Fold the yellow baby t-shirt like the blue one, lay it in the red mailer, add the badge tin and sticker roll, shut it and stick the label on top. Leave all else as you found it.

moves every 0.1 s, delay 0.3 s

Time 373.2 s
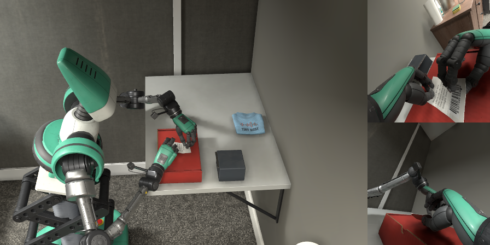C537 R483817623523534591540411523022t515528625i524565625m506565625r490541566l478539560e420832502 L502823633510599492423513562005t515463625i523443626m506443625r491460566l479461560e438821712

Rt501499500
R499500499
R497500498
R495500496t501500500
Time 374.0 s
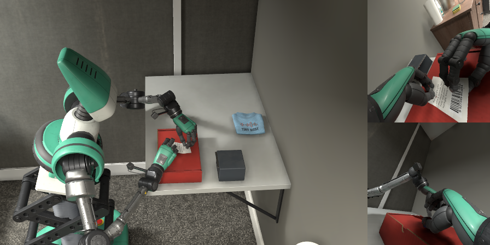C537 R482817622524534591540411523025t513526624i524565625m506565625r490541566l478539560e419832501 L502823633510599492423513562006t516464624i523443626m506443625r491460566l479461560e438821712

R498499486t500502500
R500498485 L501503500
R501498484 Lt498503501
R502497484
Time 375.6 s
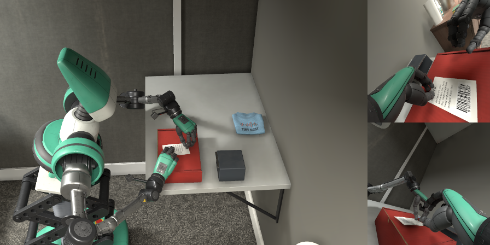C537 R484812601525541588532411532022t516528624i524565625m506565625r490541566l478539560e414800487 L502823632510599492423513562005t515463624i523443626m506443625r491460566l479461560e438821712

hold
hold
R500500500
hold
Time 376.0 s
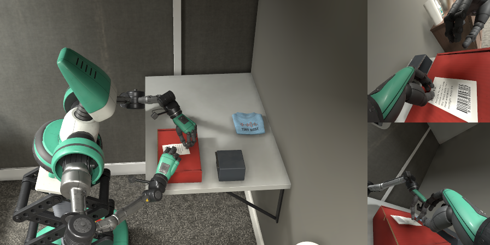C537 R486810598525542587528411535022t516528624i524565625m506565625r490541566l478539560e415797486 L502823632510599492423513562006t515464624i523443626m506443625r491460566l479461560e438821712

hold
L500499501501503501500
L500496500501506501500
L500494499501509501500
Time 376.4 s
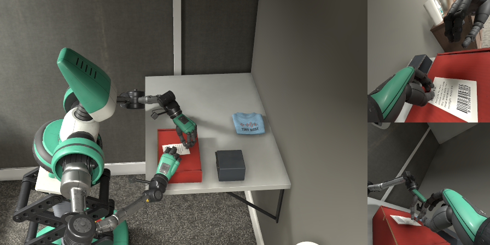C537 R486810598525542587528411535022t516528624i524565625m506565625r490541566l478539560e415796486 L502823632510599492423513562006t515464624i523443626m506443625r491460566l479461560e438821712

L500495498501511501500t501498500
L500497499501509500500t502497500
hold
hold
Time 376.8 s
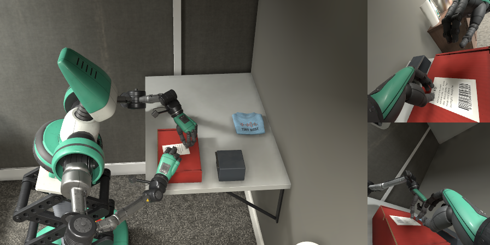C537 R486810598525542587529411535022t516528624i524565625m506565625r490541566l478539560e415796486 L502822632508599493427511568010t513467625i523443626m506443625r491460566l479461560e439820712

hold
L498498498501505501500t501504500i500495500m500495500
L497496497502511502500t501509500i500490500m500491500
L498497496502515502500m500492500
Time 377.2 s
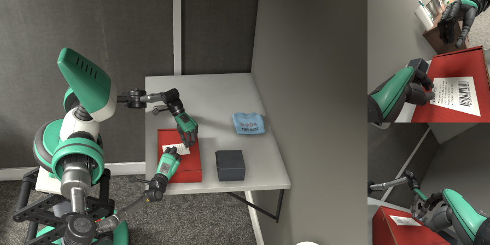C537 R486810598525542587528411535022t516528624i524565625m506565625r490541566l478539560e415796486 L502821632507599493433510573007t514464625i523443626m506443625r491460566l479461560e440819711

L499499497502515501500
L499499497502515501500
L498499497502515502500
L498501497502514502500
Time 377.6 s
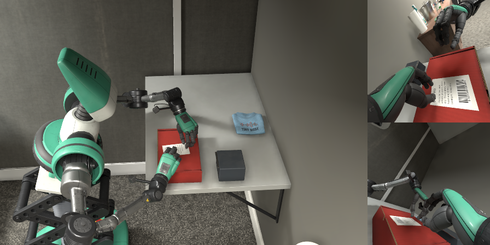C537 R486810598525542587528411535022t516528624i524565625m506565625r490541566l478539560e415796486 L501821631504600494442507581022t515472625i523435626m506435625r491460566l479461560e442818710

L499502498502512501500
L499505498501508501500
L499507499501504500500
hold
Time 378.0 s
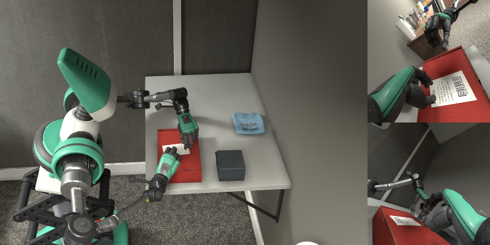C537 R486810598525542587528411535022t516528624i524565625m506565625r490541566l478539560e415796486 L501821630501600497462503593025t515473625i523433626m506434625r491460566l479461560e445817706

L500502500500501500500
L500500500
hold
hold
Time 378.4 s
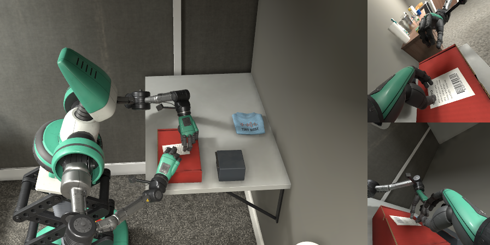C537 R486810598525542587528411535022t516528624i524565625m506565625r490541566l478539560e415796486 L500823629501600498468502595025t515473625i523433626m506433625r491460566l479461560e445817706

L500501500
L500503500
L500504500
L499504500
hold
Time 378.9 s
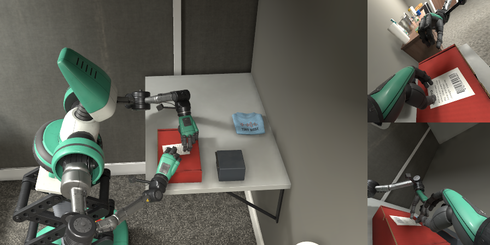C537 R486810598525542587528411535022t516528624i524565625m506565625r490541566l478539560e415796486 L500823629500600498468502595025t515473625i523433626m506433625r491460566l479461560e445817706

L500505500t500500499
L500504500
hold
hold
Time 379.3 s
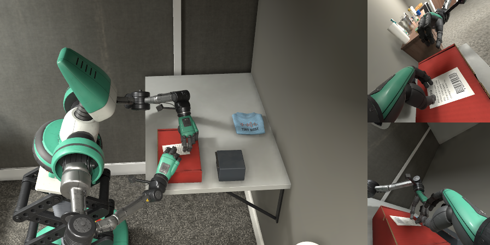C537 R486810598525542587528411535022t516528624i524565625m506565625r490541566l478539560e415796486 L500824629501600498468502595025t515473625i523433626m506434625r491460566l479461560e445818706

hold
Lm500499500
Li501500499
Lt501500501
hold
Lt501498500i499501500m500501500
L500504500501500501500t501494499i499504500m500504499r499499498l500500498
L500504499502500501500t501500500i500500501m501500500r499500500l501500500
